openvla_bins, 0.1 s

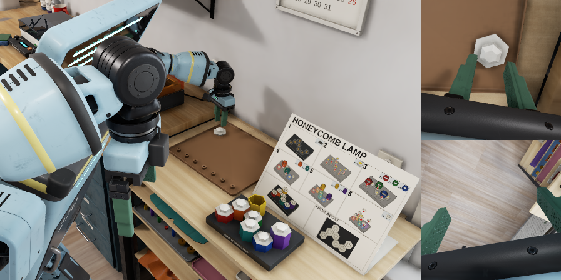R -107 88 631, -4 83 56, 15 -55 82, 110. L 40 -77 1680, -4 84 55, -53 -48 70, 35. Base. Camera 927, 4 -83 -55

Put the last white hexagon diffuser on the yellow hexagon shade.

128 128 128 128 128 128 255 128 134 132 128 128 128 81 128 128 128
